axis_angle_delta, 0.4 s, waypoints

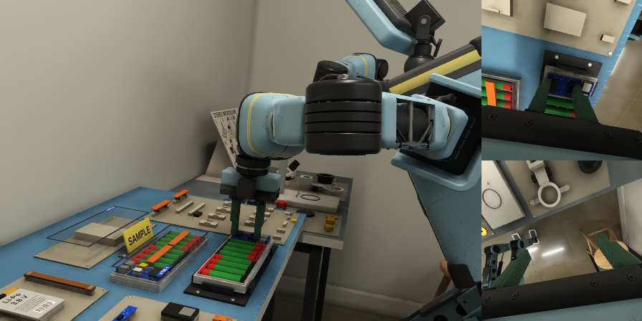R 305 -546 205, 0 0 -100, 0 -100 0, 110. L 394 340 37, 0 0 -100, -99 -14 0, 36. Base. Camera 80 1151 341, 38 -91 -18, -91 -40 9

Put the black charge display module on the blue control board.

left position: 0.0 0.0 0.0; rotation: -0.07 -0.08 0.99 0.5; gripper: 5.1
base: 0.0 0.0 0.0
